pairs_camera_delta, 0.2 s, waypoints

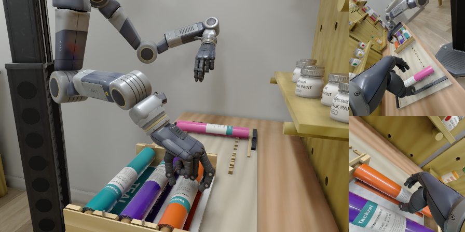R 29 146 585, 4 97 26, 95 4 -32, 52, tips 15 13 124, 24 80 125, 7 81 125, -10 40 65, -22 40 58. L 109 -159 1091, -3 96 26, 29 -24 93, 54, tips 15 -12 124, 24 -81 125, 6 -81 125, -10 -41 66, -21 -39 59. Base. Camera 395, 2 -96 -29

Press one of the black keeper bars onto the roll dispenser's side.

R: position x=+21 y=-64 z=+13 rotation rx=-0.5 ry=-6.3 rz=-1.8 grip=+1 thumb thumb_x=+0 thumb_y=+0 thumb_z=+0 index index_x=+0 index_y=+0 index_z=+0 middle middle_x=+0 middle_y=+0 middle_z=+0 ring ring_x=+0 ring_y=+1 ring_z=+1 little little_x=+1 little_y=+0 little_z=+1 | L: position x=+0 y=+1 z=+1 rotation rx=-0.1 ry=-0.2 rz=+0.0 grip=-1 thumb thumb_x=-1 thumb_y=+0 thumb_z=+0 index index_x=+0 index_y=+0 index_z=+0 middle middle_x=+0 middle_y=+0 middle_z=+0 little little_x=+0 little_y=+0 little_z=+0 | base forward=+0 left=+0 turn_left=+0.0
